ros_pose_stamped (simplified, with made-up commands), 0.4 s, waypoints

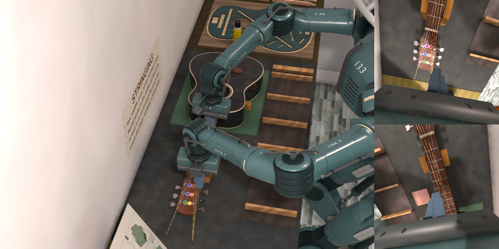R 525 61 836, 1 9 -100, 100 -7 0, 0. L 510 294 851, -1 -4 -100, -100 -1 1, 0. Base. Camera 284 1339 2086, 17 -71 -69, -98 -22 -2
right_pose: {position: {x: 0.5247, y: 0.0615, z: 0.8360}, orientation: {x: -0.732, y: -0.680, z: -0.035, w: 0.029}}
right_gripper: {position: 0.0000}
left_pose: {position: {x: 0.5101, y: 0.2936, z: 0.8505}, orientation: {x: 0.709, y: -0.705, z: 0.009, w: 0.017}}
left_gripper: {position: 0.0000}
base: {forward: 0.0000, left: 0.0000, turn_left: 0.000}

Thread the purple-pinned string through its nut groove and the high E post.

right_pose: {position: {x: 0.5304, y: -0.0046, z: 0.8368}, orientation: {x: -0.741, y: -0.671, z: -0.014, w: 0.009}}
right_gripper: {position: 0.0003}
left_pose: {position: {x: 0.5333, y: 0.2279, z: 0.8442}, orientation: {x: 0.663, y: -0.741, z: 0.078, w: 0.074}}
base: {forward: -0.0001, left: 0.0000, turn_left: 0.000}
